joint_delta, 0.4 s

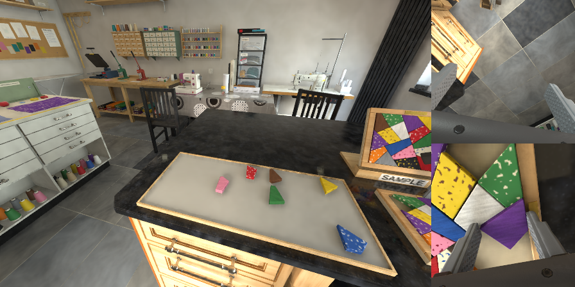R joints 100 111 -99 64 -94 89 -97, 151 -728 37, -1 0 -100, 78 -63 0, 58. L joints 15 141 33 99 -24 115 -145, 218 263 433, 0 0 -100, 0 100 0, 110. Torso joints 451. Base. Head -23 31. Camera 123 -35 413, 79 -34 -51, -39 -92 0

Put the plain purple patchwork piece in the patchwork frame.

R501504500504501496500515 B500500500
